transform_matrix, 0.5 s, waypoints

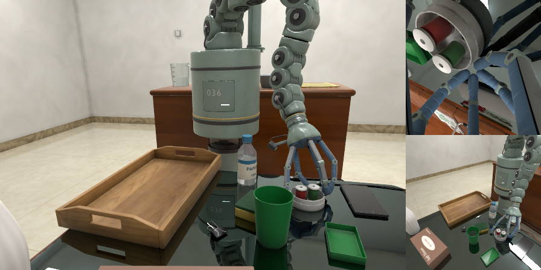R 421 350 22, 51 34 -79, -56 83 0, 81, tips 0 -119 185, 10 -3 191, 6 9 192, -6 9 192, -10 -3 191. Camera 1115 230 365, -92 -28 -27, -28 96 -3
matrix: -0.653 -0.557 0.512 0.421 -0.440 0.830 0.343 0.350 -0.617 -0.001 -0.787 0.022; gripper: 0.081; thumb: 0.000 -0.119 0.185; index: 0.010 -0.003 0.191; middle: 0.006 0.009 0.192; ring: -0.006 0.009 0.192; little: -0.010 -0.003 0.191

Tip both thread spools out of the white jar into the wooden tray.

matrix: -0.653 -0.558 0.512 0.421 -0.439 0.830 0.345 0.351 -0.618 0.001 -0.787 0.018; index: 0.010 -0.004 0.191; middle: 0.006 0.008 0.191; ring: -0.006 0.008 0.191; little: -0.010 -0.004 0.191
